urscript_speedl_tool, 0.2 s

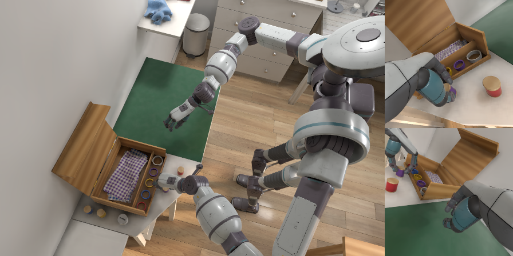R 10 1239 693, -25 96 -15, -85 -29 -45, 17, tips 22 39 153, 30 77 155, 5 76 155. L -16 1286 386, -9 100 3, 96 10 -25, 24, tips 22 -34 153, 29 -76 154, 6 -82 155. Base. Camera 1328, 8 87 49, 100 -9 0

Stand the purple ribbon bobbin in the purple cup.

speedl(in_tool([0.000, 0.000, 0.000, 0.00, 0.00, 0.00]), a=5) # right
rq_move(218) # right
set_thumb([0.000, 0.000, 0.000]) # right
set_index([0.000, 0.000, 0.000]) # right
set_middle([0.000, 0.000, 0.000]) # right
speedl(in_tool([0.001, -0.001, -0.011, 0.00, 0.00, 0.00]), a=5) # left
rq_move(236) # left
set_thumb([0.000, 0.000, 0.000]) # left
set_index([0.000, 0.000, 0.000]) # left
set_middle([0.000, 0.000, 0.000]) # left
set_base([0.000, 0.000, 0.00])
